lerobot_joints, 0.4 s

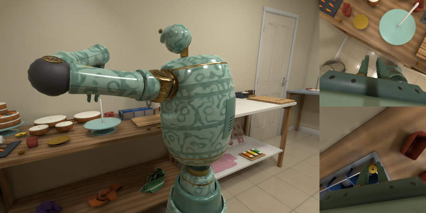R joints 88 31 -67 35 107 -111 84, 647 -394 921, 1 0 -100, -71 -70 -1, 22. L joints 124 75 -89 134 129 -112 81, 411 305 1107, 40 0 -92, -24 -97 -10, 22. Torso joints 294. Base. Camera -253 689 1222, 57 -79 -22, -82 -58 -3
{"right_j1.pos": 87.9, "right_j2.pos": 30.8, "right_j3.pos": -66.9, "right_j4.pos": 35.2, "right_j5.pos": 106.8, "right_j6.pos": -111.3, "right_j7.pos": 83.8, "right_grip.pos": 20, "left_j1.pos": 124.4, "left_j2.pos": 75.3, "left_j3.pos": -88.7, "left_j4.pos": 134.2, "left_j5.pos": 129.2, "left_j6.pos": -112.3, "left_j7.pos": 80.8, "left_grip.pos": 20, "t1.pos": 293.9, "forward.pos": 0.0, "left.pos": 0.0, "turn_left.pos": 0.0}

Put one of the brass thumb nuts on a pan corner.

{"right_j1.pos": 89.5, "right_j2.pos": 31.1, "right_j3.pos": -73.8, "right_j4.pos": 34.4, "right_j5.pos": 111.8, "right_j6.pos": -108.5, "right_j7.pos": 137.8, "right_grip.pos": 0, "left_j1.pos": 124.4, "left_j2.pos": 75.1, "left_j3.pos": -88.7, "left_j4.pos": 134.0, "left_j5.pos": 129.3, "left_j6.pos": -112.3, "left_j7.pos": 80.7, "left_grip.pos": 20, "t1.pos": 293.4, "forward.pos": 0.0, "left.pos": 0.0, "turn_left.pos": 0.0}
